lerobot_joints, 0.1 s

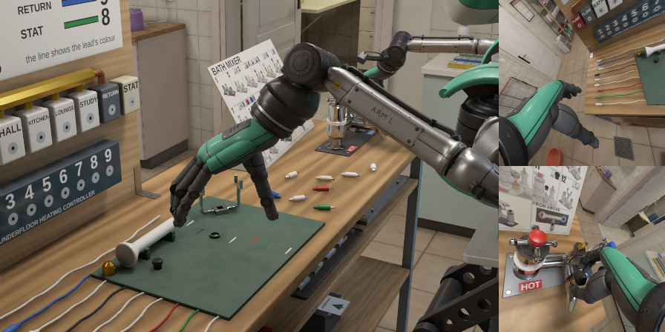R joints 66 87 -65 87 63 -57 46, 500 -596 106, 0 0 -100, 79 -61 0, 37, tips 15 21 124, 24 73 125, 6 73 125, -10 40 66, -21 39 59. L joints 101 121 -68 130 83 -82 36, 312 494 273, 1 0 -100, -88 -47 -1, 96, tips 15 12 123, 21 -106 124, 4 -106 125, -13 -107 122, -28 -104 102. Torso joints 270. Base. Camera -103 1175 648, 46 -81 -36, -87 -49 0
{"right_j1.pos": 66.3, "right_j2.pos": 87.0, "right_j3.pos": -65.5, "right_j4.pos": 86.6, "right_j5.pos": 63.3, "right_j6.pos": -56.7, "right_j7.pos": 45.7, "right_grip.pos": 39, "right_thumb_x.pos": 14.6, "right_thumb_y.pos": 20.6, "right_thumb_z.pos": 124.4, "right_index_x.pos": 23.5, "right_index_y.pos": 72.7, "right_index_z.pos": 125.2, "right_middle_x.pos": 6.3, "right_middle_y.pos": 73.0, "right_middle_z.pos": 125.2, "right_ring_x.pos": -10.1, "right_ring_y.pos": 39.8, "right_ring_z.pos": 66.5, "right_little_x.pos": -21.1, "right_little_y.pos": 39.2, "right_little_z.pos": 59.2, "left_j1.pos": 100.9, "left_j2.pos": 121.4, "left_j3.pos": -68.3, "left_j4.pos": 129.6, "left_j5.pos": 82.7, "left_j6.pos": -81.6, "left_j7.pos": 36.3, "left_grip.pos": 100, "left_thumb_x.pos": 15.0, "left_thumb_y.pos": 12.0, "left_thumb_z.pos": 123.1, "left_index_x.pos": 21.1, "left_index_y.pos": -105.7, "left_index_z.pos": 124.2, "left_middle_x.pos": 4.0, "left_middle_y.pos": -106.2, "left_middle_z.pos": 125.3, "left_ring_x.pos": -12.5, "left_ring_y.pos": -106.9, "left_ring_z.pos": 121.5, "left_little_x.pos": -28.1, "left_little_y.pos": -104.4, "left_little_z.pos": 102.2, "t1.pos": 269.7, "forward.pos": 0.0, "left.pos": 0.0, "turn_left.pos": 0.0}

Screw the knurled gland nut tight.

{"right_j1.pos": 66.4, "right_j2.pos": 86.8, "right_j3.pos": -65.4, "right_j4.pos": 86.4, "right_j5.pos": 63.3, "right_j6.pos": -57.1, "right_j7.pos": 45.8, "right_grip.pos": 32, "right_thumb_x.pos": 14.6, "right_thumb_y.pos": 24.6, "right_thumb_z.pos": 124.4, "right_index_x.pos": 23.5, "right_index_y.pos": 69.7, "right_index_z.pos": 125.2, "right_middle_x.pos": 6.3, "right_middle_y.pos": 69.0, "right_middle_z.pos": 125.2, "right_ring_x.pos": -10.2, "right_ring_y.pos": 39.9, "right_ring_z.pos": 65.9, "right_little_x.pos": -21.6, "right_little_y.pos": 39.3, "right_little_z.pos": 58.6, "left_j1.pos": 100.9, "left_j2.pos": 121.3, "left_j3.pos": -68.3, "left_j4.pos": 129.5, "left_j5.pos": 82.7, "left_j6.pos": -81.6, "left_j7.pos": 36.3, "left_grip.pos": 100, "left_thumb_x.pos": 15.0, "left_thumb_y.pos": 12.0, "left_thumb_z.pos": 123.1, "left_index_x.pos": 21.1, "left_index_y.pos": -105.6, "left_index_z.pos": 124.2, "left_middle_x.pos": 4.0, "left_middle_y.pos": -106.2, "left_middle_z.pos": 125.3, "left_ring_x.pos": -12.5, "left_ring_y.pos": -106.9, "left_ring_z.pos": 121.5, "left_little_x.pos": -28.1, "left_little_y.pos": -104.4, "left_little_z.pos": 102.2, "t1.pos": 269.7, "forward.pos": 0.0, "left.pos": 0.0, "turn_left.pos": 0.0}
